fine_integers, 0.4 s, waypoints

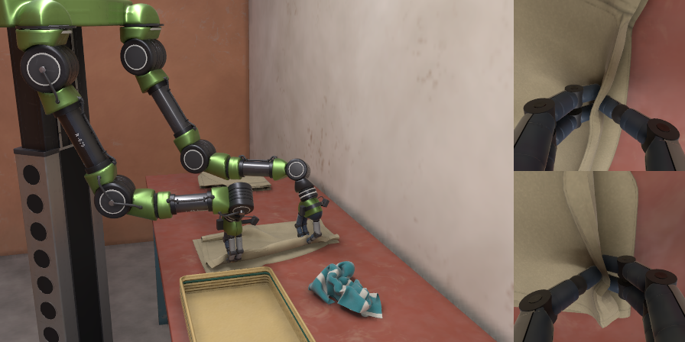R 462 48 834, -4 7 -100, 69 -72 -8, 0, tips 0 -6 142, 12 8 145, -12 7 145. L 648 258 833, -7 9 -99, 84 -53 -11, 0, tips 0 6 142, 12 -6 144, -12 -6 144. Base. Camera 1051 -1324 1539, -33 90 -28, 94 35 0
46158,4812,83376,-28425,-11338,218,0,0,-600,14169,1151,750,14463,-1151,734,14460,64770,25848,83285,-26527,-14511,290,0,0,605,14183,1152,-585,14439,-1152,-614,14409,0,0,0

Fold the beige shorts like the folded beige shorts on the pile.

46926,3395,83879,-27240,-10863,628,0,0,805,13437,1151,-507,13917,-1152,-515,13889,65598,24820,83841,-24897,-13642,475,0,0,-890,13381,1152,699,13843,-1152,558,13878,3,-5,-2
